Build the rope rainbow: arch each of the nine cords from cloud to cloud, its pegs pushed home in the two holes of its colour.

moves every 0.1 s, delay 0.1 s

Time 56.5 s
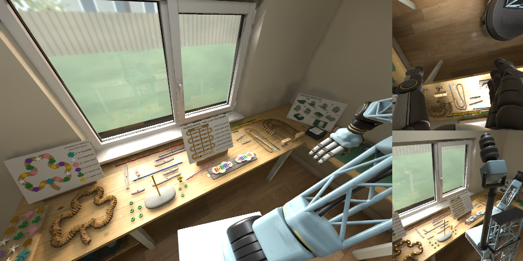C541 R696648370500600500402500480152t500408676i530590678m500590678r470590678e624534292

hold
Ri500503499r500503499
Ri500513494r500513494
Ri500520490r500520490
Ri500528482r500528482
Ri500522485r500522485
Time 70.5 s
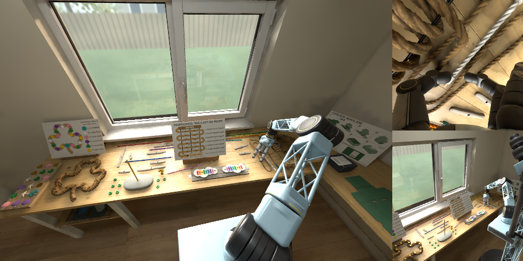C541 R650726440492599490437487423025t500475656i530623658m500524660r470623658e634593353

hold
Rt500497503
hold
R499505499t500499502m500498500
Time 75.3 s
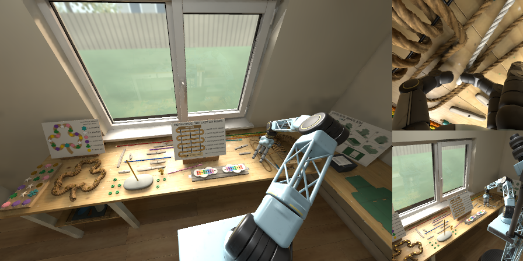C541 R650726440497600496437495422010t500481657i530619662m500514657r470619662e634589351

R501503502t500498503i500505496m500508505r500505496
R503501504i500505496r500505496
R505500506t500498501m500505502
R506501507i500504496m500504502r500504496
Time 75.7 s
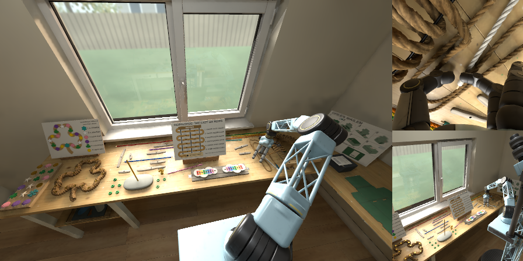C541 R651727442497600496437495422010t500481658i530620661m500515659r470620661e634590352

R506501507t500499500i500503497r500503497
R504500506i500503497r500503497
R503497504i500505496r500505496
R501494501
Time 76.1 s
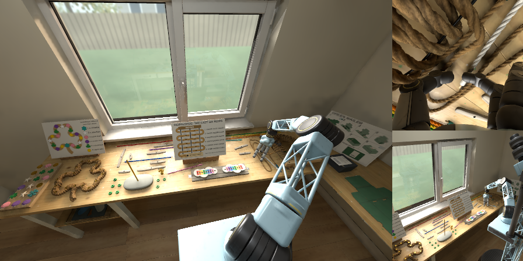C541 R653726444496600496437494422016t500480658i530621660m500519660r470621660e634593353

R500494500i500503497m500499500r500503497
R500497500m500498499
hold
hold
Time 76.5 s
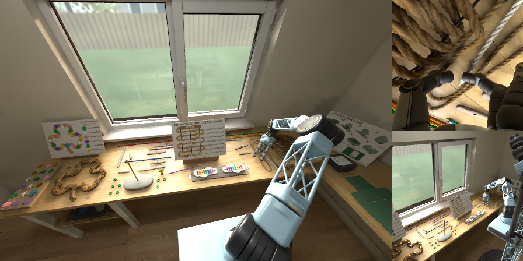C541 R653725445497600496437495422016t500480658i530625657m500519661r470625657e634592353

R496499495t500498500m500502500
R492500491499500501500t500496500m500504500
R490500489
R490501491m500502500
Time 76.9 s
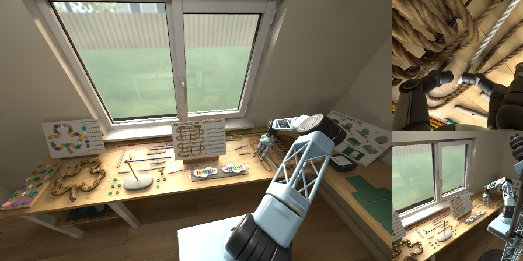C541 R651724443496600496437494422017t500479658i530625657m500519660r470625657e634591352

R493503494t500499500
R497504498
R500507500
R500507500
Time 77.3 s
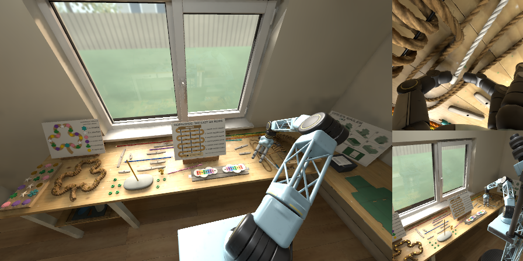C541 R649726440496600495437494422022t500476658i530625657m500521660r470625657e633590351

R500506500
R500505500
R500505500
hold
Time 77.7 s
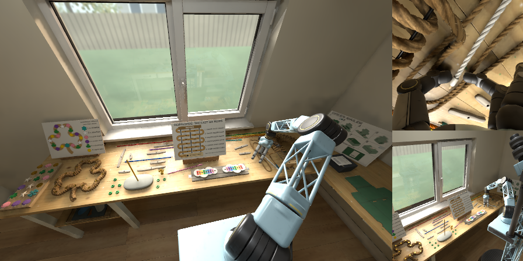C541 R649727440496600495437493422022t500476658i530625657m500522659r470625657e634590352

hold
Rt500504500m500501501
Rt500506500
hold
Rt500504500m500502502
Rt500503500
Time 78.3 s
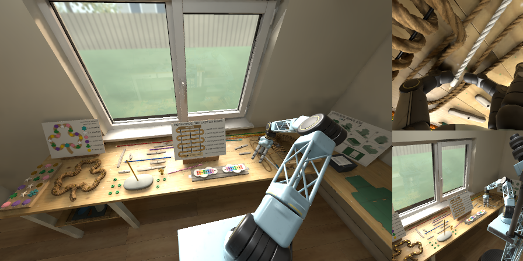C541 R649728440495600495437493422018t500481658i530625657m500522658r470625657e634591352

hold
Rt500503500
Rt500503500
Rt500503500
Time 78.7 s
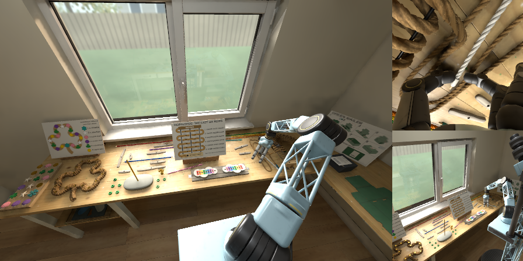C541 R649728440495600495437493422016t500484658i530625657m500523658r470625657e634591352

Rt500503500
Rt500503500
Rt500503500
Rt500503500
